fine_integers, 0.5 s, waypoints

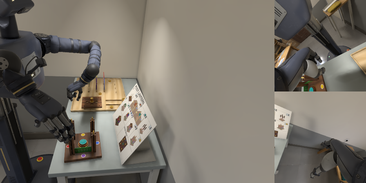R 400 -421 417, 0 0 -100, 97 -26 0, 96, tips 15 -12 123, 21 106 124, 4 106 125, -13 107 122, -28 104 102. L 293 83 190, -1 -5 -100, 96 29 -3, 9, tips 15 -29 124, 16 -64 125, 6 -44 74, -10 -40 66, -21 -39 59. Base. Camera 614 -836 817, 5 87 -50, 99 1 11
39993,-42082,41695,-24911,-19110,-57,9600,1495,-1206,12306,2111,10567,12423,396,10634,12532,-1254,10670,12162,-2814,10437,10222,29263,8279,18979,18631,25073,-720,919,1518,-2941,12408,1556,-6357,12519,627,-4361,7418,-970,-4006,6628,-2105,-3901,5950,0,0,0

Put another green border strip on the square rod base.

39965,-42050,41721,-24924,-19116,-46,9600,1492,-1200,12307,2113,10562,12425,393,10631,12533,-1256,10666,12164,-2816,10434,10224,25351,27337,15951,19207,24777,-380,926,1534,-2935,12406,1536,-6331,12509,622,-4358,7424,-975,-4008,6561,-2080,-3893,5953,16,3,-1
